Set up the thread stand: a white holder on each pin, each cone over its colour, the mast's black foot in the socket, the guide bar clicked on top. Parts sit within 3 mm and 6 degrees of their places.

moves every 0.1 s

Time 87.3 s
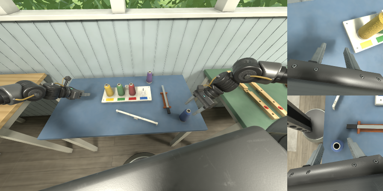C551 R568624324452587485469500595066e647546296 L393636365530576558589500455050e357551273 E486552

R501527501
R501532500e496510508
R500529500e496511508
R500522500500500500467
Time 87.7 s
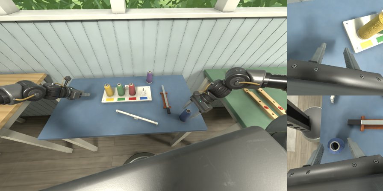C551 R568636324452587484469500595066e645549299 L393636365530576558589500455050e357551273 E486552

R500512500
R500504500
hold
hold
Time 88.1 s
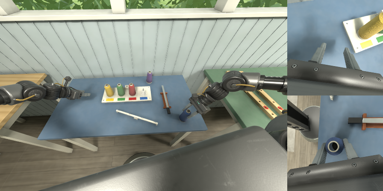C551 R568639324452586484469500595045e645550300 L393637365530576558589500455050e357551273 E486552

hold
hold
R496491504501501499500
R489482509501503499500
R477476519500509498500
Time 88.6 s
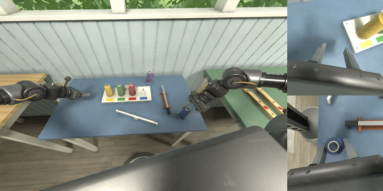C551 R565635327453587487473500596045e644549301 L393637365530576558589500455050e357551273 E486552

R466474527500516497500
R459476533500519497500
R456480534500519498500e472486537
R455483533500519499500e466485538
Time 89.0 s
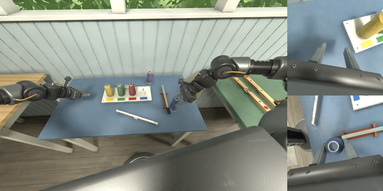C551 R548625340455589499499501600045e635544314 L393637365530576558589500455050e357551273 E486552

R454485531501519499500e463486537
R453486531501519499500e458488537
R453488531501519500500e457490534
R454488533501520501500e454490531
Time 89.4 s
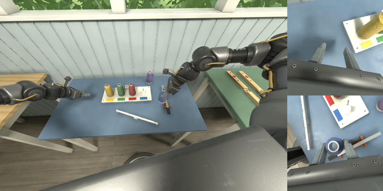C551 R528620353457590512526500596045e618539330 L393637365530576558589500455050e357551273 E486552

R456488535501520501500e455490527
R456486537501519502500e453489524
R458487536502519502500
R458489538502519502500
